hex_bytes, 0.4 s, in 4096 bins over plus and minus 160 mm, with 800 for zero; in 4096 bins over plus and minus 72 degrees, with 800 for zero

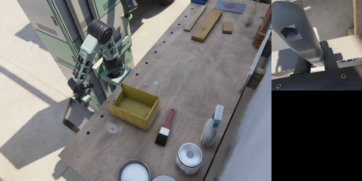R -462 1055 708, -7 99 7, 81 10 -58, 22. Camera 1824, -9 80 60, 99 11 0

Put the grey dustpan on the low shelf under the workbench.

8276ED91A78E81E5DBFEF
